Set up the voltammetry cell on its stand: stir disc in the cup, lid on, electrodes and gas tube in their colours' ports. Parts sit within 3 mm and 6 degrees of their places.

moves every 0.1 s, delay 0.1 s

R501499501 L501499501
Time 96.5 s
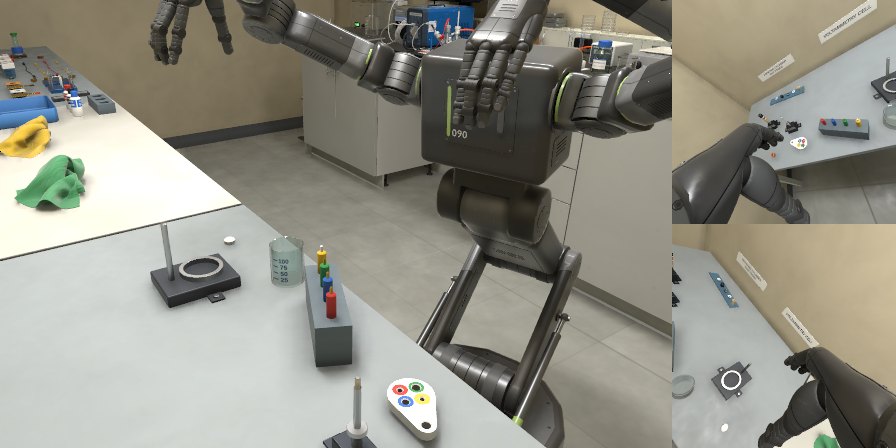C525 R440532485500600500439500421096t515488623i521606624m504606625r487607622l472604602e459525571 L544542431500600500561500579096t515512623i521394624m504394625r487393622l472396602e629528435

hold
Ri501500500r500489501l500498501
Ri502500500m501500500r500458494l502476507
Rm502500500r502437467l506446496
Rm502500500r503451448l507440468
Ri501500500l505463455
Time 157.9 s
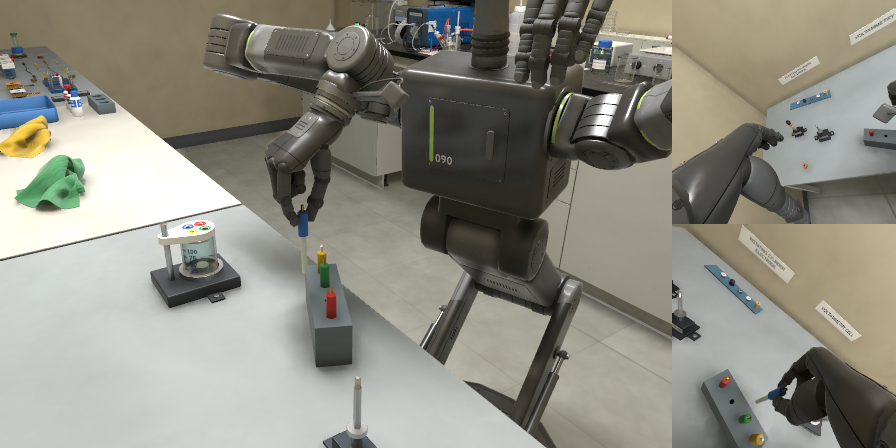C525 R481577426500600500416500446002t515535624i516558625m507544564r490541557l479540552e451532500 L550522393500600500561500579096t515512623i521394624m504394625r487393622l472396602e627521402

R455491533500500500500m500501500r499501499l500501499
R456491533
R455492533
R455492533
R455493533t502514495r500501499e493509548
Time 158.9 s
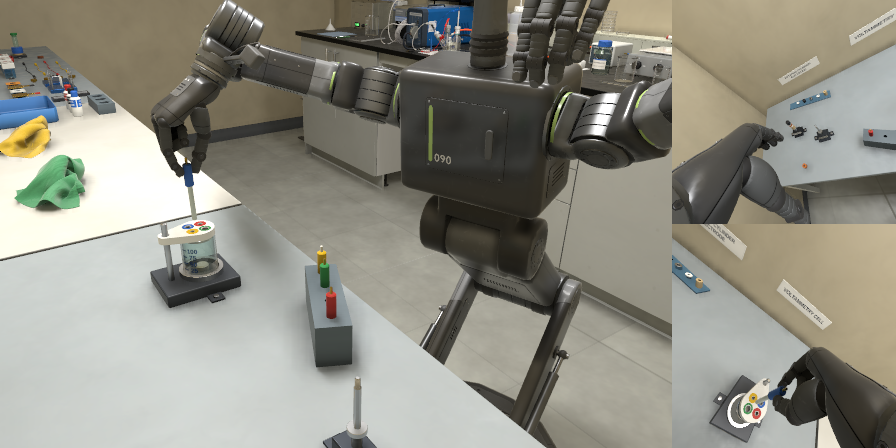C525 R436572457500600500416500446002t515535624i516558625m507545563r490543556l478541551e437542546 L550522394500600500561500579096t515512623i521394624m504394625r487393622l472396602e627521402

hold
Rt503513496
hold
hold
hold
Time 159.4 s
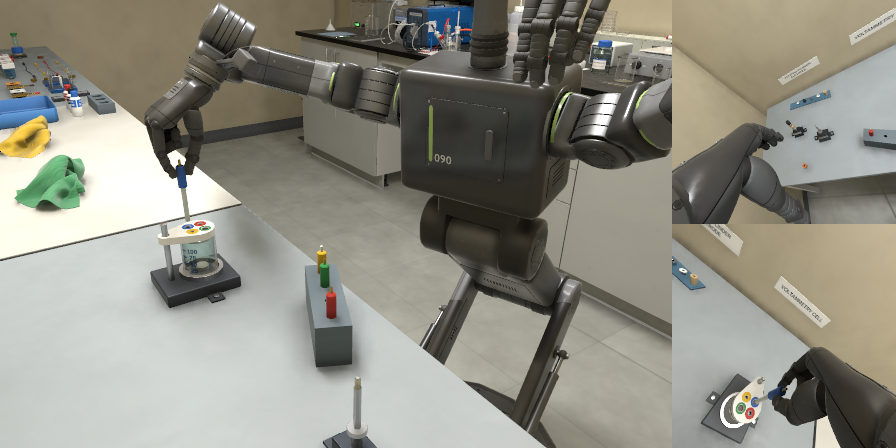C525 R434573459500600500416500446002t516535624i516558625m507545563r490543556l478541551e437544548 L550522394500600500561500579096t515512623i521394624m504394625r487393622l472396602e627521402

hold
R502498500
hold
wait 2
R501500501
R500502502499500501500
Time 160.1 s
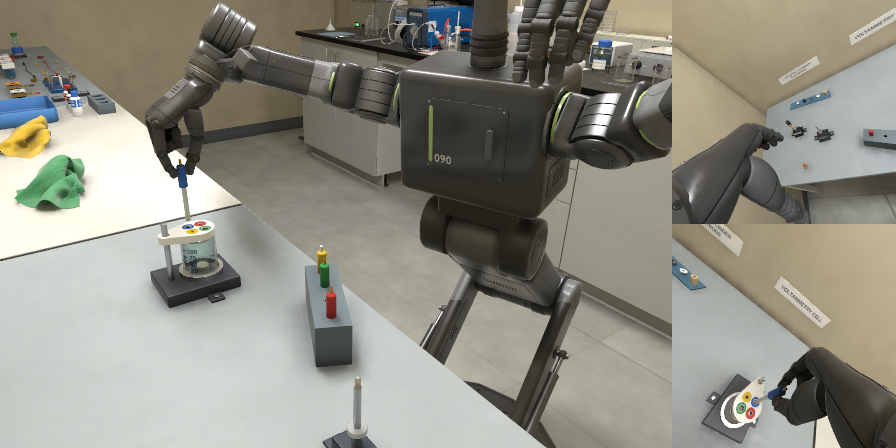C525 R434573458500600500416500446002t516535624i516558625m507545563r490543556l478541551e437543547 L550522394500600500561500579096t515512623i521394624m504394625r487393622l472396602e627521402

R500503502
R500504501499500501500
R501504501
R501504501
R501504501
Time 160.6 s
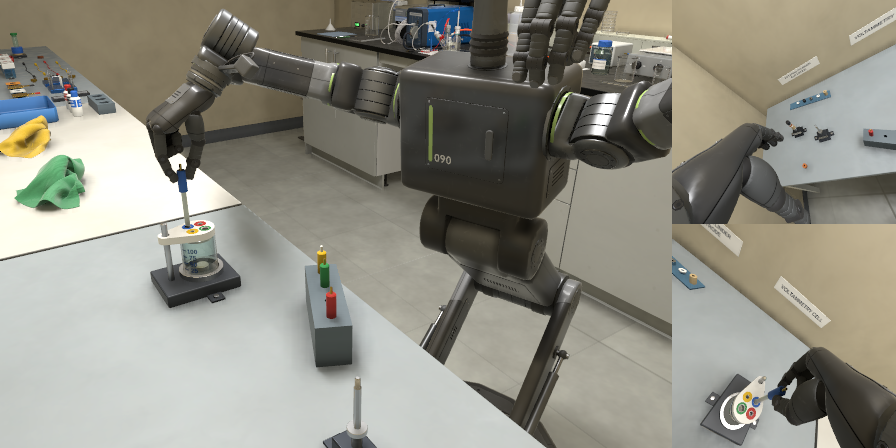C525 R434575459498600499416498446002t516535624i516558625m507545563r490543556l478541551e437545549 L550522394500600500561500579096t515512623i521394624m504394625r487393622l472396602e627521402

R501504500
R501503500
R501503501
R501503501
hold
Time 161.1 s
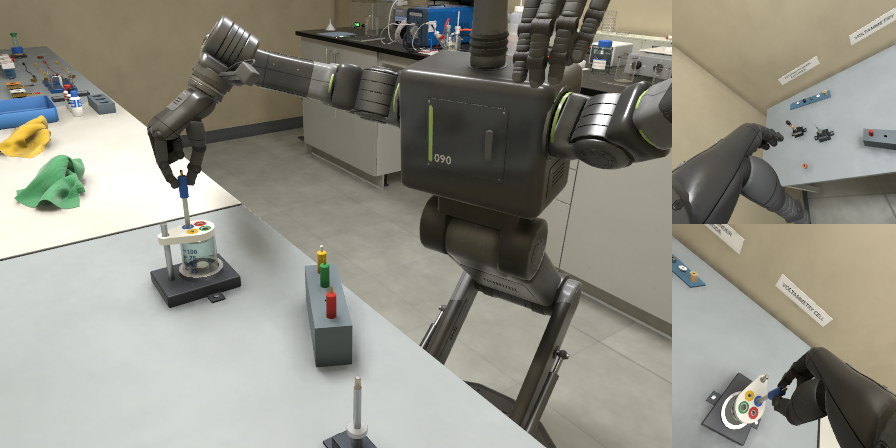C525 R434578459498600499416498446002t516535624i516558625m507545563r490543556l478541551e437546549 L550522394500600500561500579096t515512623i521394624m504394625r487393622l472396602e627521402

hold
hold
R501508501
R501519500
R500525500
R500523501
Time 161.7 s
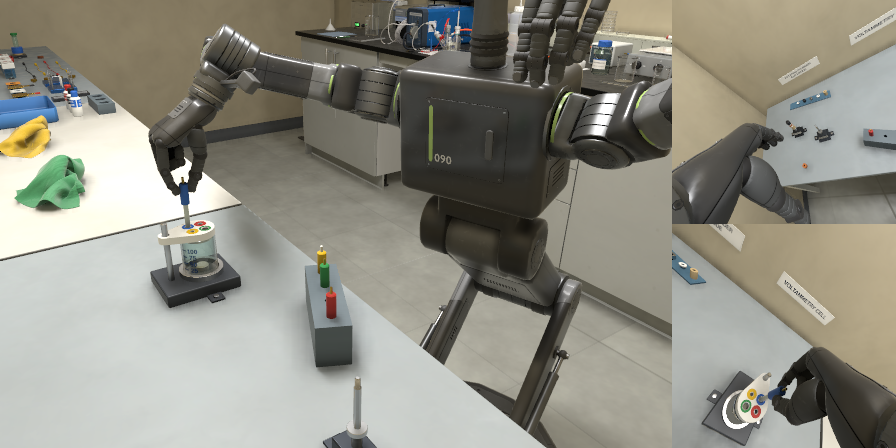C525 R434582459499600499416498445002t516535624i516558625m507545563r490543556l478541551e437547549 L550522394500600500561500579096t515512623i521394624m504394625r487393622l472396602e627521402

R500518501
R501512501
hold
R501501500
R501499500
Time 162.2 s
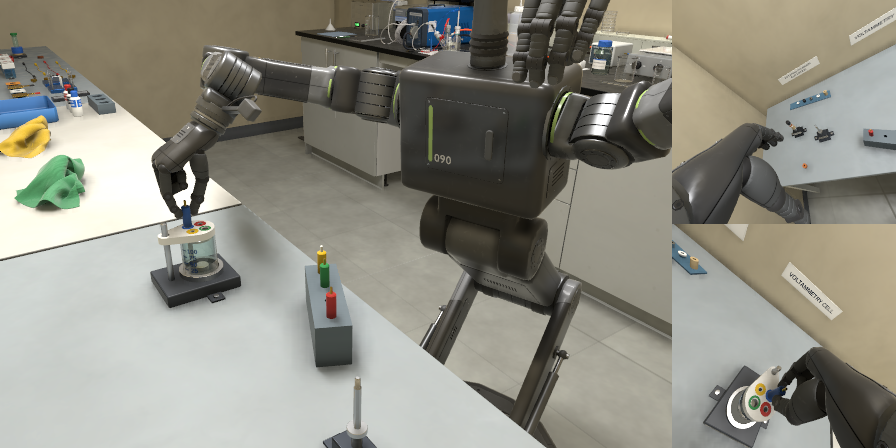C525 R434590459498600499416498446002t516535624i516558625m507545563r490543556l478541551e436551550 L550522394500600500561500579096t515512623i521394624m504394625r487393622l472396602e627521402

hold
hold
R501499501t500507498i500493498
R501500501t500499500i500499500
Ri500501500
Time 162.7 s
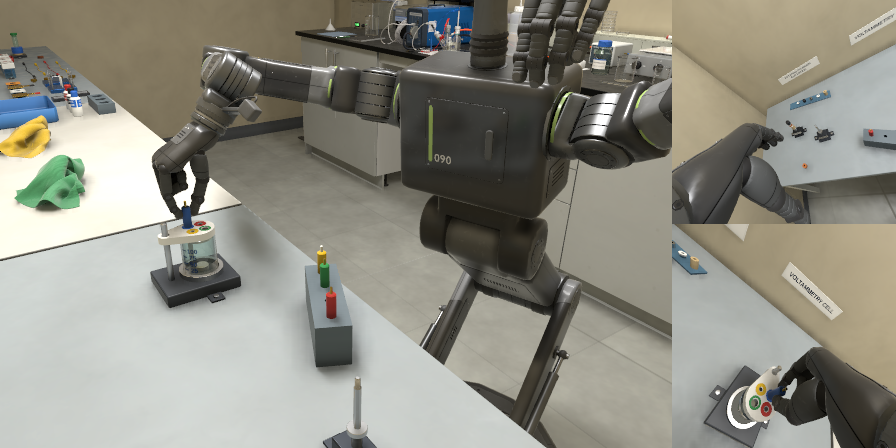C525 R434591459498600499416498446003t516534624i516559626m507545563r490543556l478541551e436551550 L550522394500600500561500579096t515512623i521394624m504394625r487393622l472396602e627521402

R501497500t500499500i500501500
R501487501t500498500i500502500
R502477499t500497500i500502500e501488497 Le499500500
R510474492t500492500i500509500m500498503r500499504l500500502
R521479483t499489500i499512500m500499503r500499503l500499503
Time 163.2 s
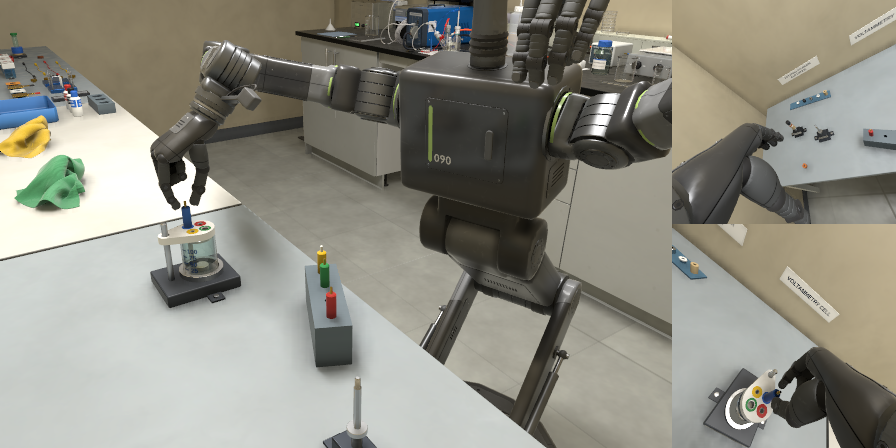C525 R435584458499600499416498446010t516529624i516564626m507545564r490542557l478541551e437547548 L550522394500600500561500579096t515512623i521394624m504394625r487393622l472396602e627521402

R532488474m499499507r500498506l501498506
R539496468m499499507r500499504
R542501465m500500506l500500503
R542503465500500499500m500500502r500500502l500500502
R541504466m500500502r500500502e511489451
